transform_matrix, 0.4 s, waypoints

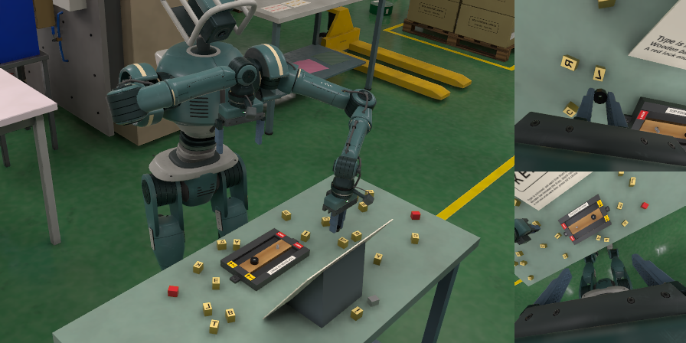R 349 -51 369, 0 0 -100, 0 -100 0, 110. L 455 244 64, 0 -1 -100, 25 -97 1, 22. Base. Camera 1587 -788 1163, -72 46 -52, 51 86 6
right matrix: 1.000 -0.001 0.000 0.349 -0.001 -1.000 0.001 -0.051 0.000 -0.001 -1.000 0.369; gripper: 0.110
left matrix: 0.968 0.251 0.000 0.455 0.251 -0.968 -0.009 0.244 -0.002 0.009 -1.000 0.064; gripper: 0.022
base: 0.000 0.000 0.000

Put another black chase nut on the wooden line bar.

left matrix: 0.515 0.857 -0.006 0.431 0.857 -0.515 -0.009 0.122 -0.010 -0.001 -1.000 0.064; gripper: 0.014
base: 0.001 0.001 0.000
